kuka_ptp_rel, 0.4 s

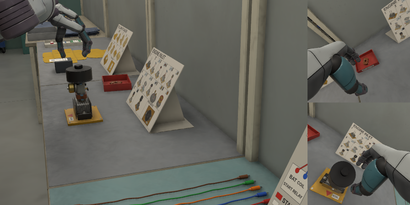R joints 149 53 -96 136 -103 86 -95, 572 -121 300, 0 0 -100, 100 -3 0, 66, tips 22 16 153, 34 103 155, 9 102 155. L joints 94 71 -35 127 73 -93 44, 615 338 305, 0 0 -100, -100 5 0, 80, tips 21 -8 153, 34 -108 155, 9 -108 154. Torso joints 383. Base. Camera 382 -1827 628, 28 91 -31, 95 -31 -3

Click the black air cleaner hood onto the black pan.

R: PTP_REL {A1 0.36, A2 16.38, A3 5.91, A4 4.25, A5 4.93, A6 2.39, A7 -12.82}
R: GRIP(80.1)
R: SET_thumb({thumb_x -0.1, thumb_y -2.7, thumb_z 0.3})
R: SET_index({index_x -1.0, index_y 2.2, index_z 0.3})
R: SET_middle({middle_x -0.2, middle_y 1.4, middle_z 0.3})
L: PTP_REL {A1 -0.31, A2 0.33, A3 0.08, A4 -0.13, A5 0.11, A6 0.44, A7 -0.23}
L: GRIP(79.5)
